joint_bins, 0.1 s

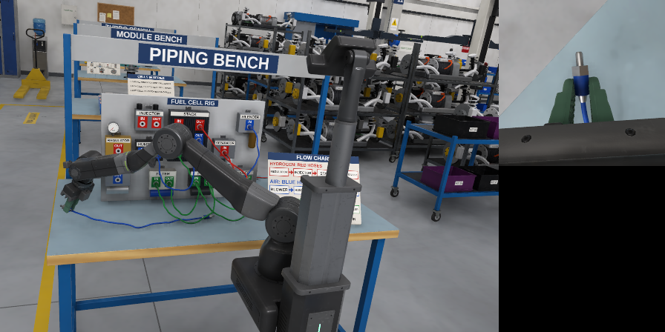R joints -57 70 37 -5 46 11, 577 644 52, 30 34 -89, 74 -67 0, 15. Torso joints 489. Base. Camera -1044 588 753, 89 -35 -30, -34 -94 11

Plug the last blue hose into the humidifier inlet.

122 125 133 120 116 139 1 128 128 128 128
